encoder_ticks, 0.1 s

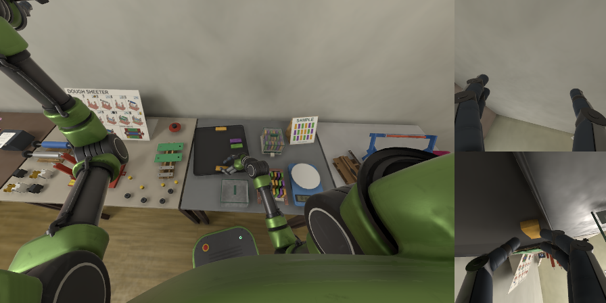R joints -1 -17 117 18 -46 -138, 484 -96 33, 30 68 -66, -89 45 6, 31, tips 0 -25 146, 12 24 147, -12 23 147. L joints 11 63 114 -4 -110 -7, 714 346 728, 94 17 28, 26 16 -95, 126, tips 0 75 145, 12 -74 147, -12 -74 147. Torso joints 589. Base. Head -14 57. Camera 101 -16 782, 53 -13 -84, -24 -97 0
2039,1858,3382,2251,1522,477,31,0,-25,146,12,24,147,-12,23,147,2170,2763,3343,2005,799,1973,126,0,75,145,12,-74,147,-12,-74,147,589,0,0,2048,1890,2696

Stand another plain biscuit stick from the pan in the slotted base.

2046,1875,3368,2257,1518,470,31,0,-24,146,12,24,146,-12,23,146,2170,2762,3343,2005,799,1973,126,0,75,145,12,-74,147,-12,-74,147,589,0,0,2048,1892,2696
